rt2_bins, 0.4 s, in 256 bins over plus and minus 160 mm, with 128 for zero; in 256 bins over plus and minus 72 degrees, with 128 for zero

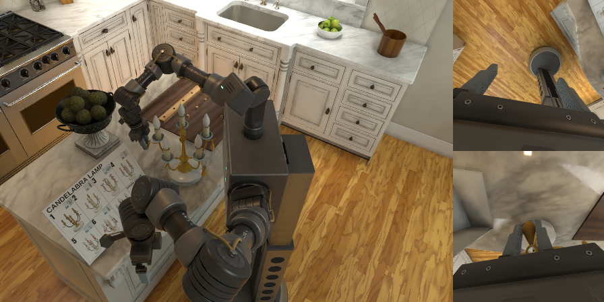R 482 -353 159, -21 3 -98, -25 -97 3, 25. L 359 361 441, 0 0 -100, 0 -100 0, 110. Base. Camera 196 809 1341, -6 -69 -73, -100 4 4

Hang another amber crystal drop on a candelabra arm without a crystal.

0 116 131 118 132 143 128 212 128 128 128 128 128 128 0 128 128 128
